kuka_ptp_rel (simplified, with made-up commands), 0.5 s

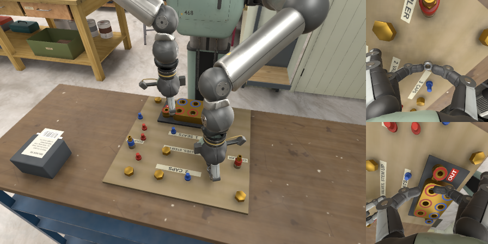R joints 115 16 -120 113 -60 15 -20, 445 -57 88, -3 -1 -100, -91 -42 3, 23, tips 0 -22 129, 23 102 129, 0 19 130, -23 102 129. L joints 99 13 -121 67 -66 20 -11, 634 123 31, -2 -1 -100, 92 39 -2, 13, tips 0 18 128, 23 -93 137, 0 -13 130, -23 -93 136. Torso joints 743. Base. Camera 1013 140 618, -68 -18 -71, -24 97 -2

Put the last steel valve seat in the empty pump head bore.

R: PTP_REL {A1 -1.00, A2 -2.67, A3 -7.69, A4 -22.14, A5 1.00, A6 8.85, A7 -55.51}
R: GRIP(23.2)
L: PTP_REL {A1 8.98, A2 6.71, A3 5.09, A4 24.19, A5 -3.51, A6 -2.62, A7 8.63}
L: GRIP(0.0)
L: SET_thumb({thumb_x 0.0, thumb_y -0.9, thumb_z 0.0})
L: SET_middle({middle_x 0.0, middle_y 1.3, middle_z -0.4})
SET_torso({t1 -2.1})
